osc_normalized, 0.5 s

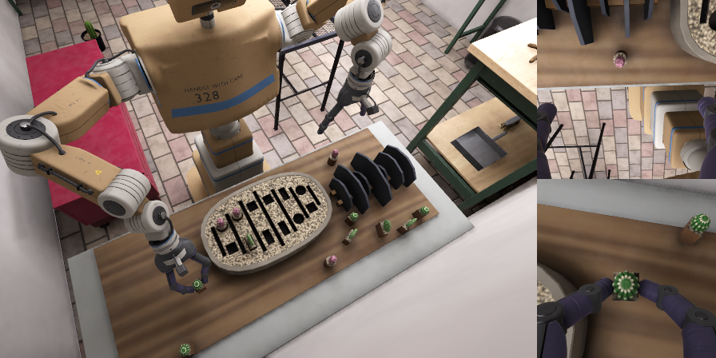R 570 -300 119, 56 8 -82, 13 -99 0, 20, tips 0 -19 146, 0 18 146. L 368 251 237, 0 0 -100, 0 -100 0, 126, tips 0 75 146, 0 -74 147. Base. Camera 725 -198 872, -40 23 -89, 46 89 3

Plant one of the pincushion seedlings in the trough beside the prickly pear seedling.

[-0.290, 0.586, 0.066, -0.003, 0.000, -0.188, 0.93, 0.000, 0.000, 0.000, 0.000, 0.000, 0.000, 0.001, 0.008, -0.002, 0.000, 0.000, 0.000, -1.00, 0.000, 0.000, 0.000, 0.000, 0.000, 0.000, 0.000, 0.000, 0.000]
